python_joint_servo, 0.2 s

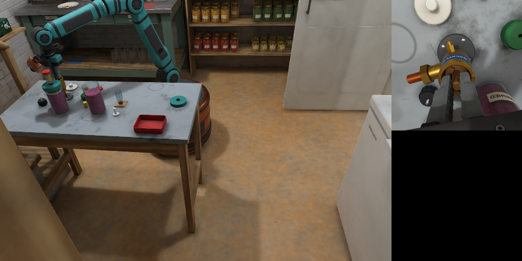R joints 42 14 84 0 82 -34, 616 -493 940, 0 1 -100, 13 99 1, 11. Base. Camera 2002 437 1674, -78 -10 -62, -9 99 -6
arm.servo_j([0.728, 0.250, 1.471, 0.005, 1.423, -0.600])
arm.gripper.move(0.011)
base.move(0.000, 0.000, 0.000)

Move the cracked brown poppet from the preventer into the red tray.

arm.servo_j([0.726, 0.245, 1.433, 0.005, 1.465, -0.598])
arm.gripper.move(0.008)
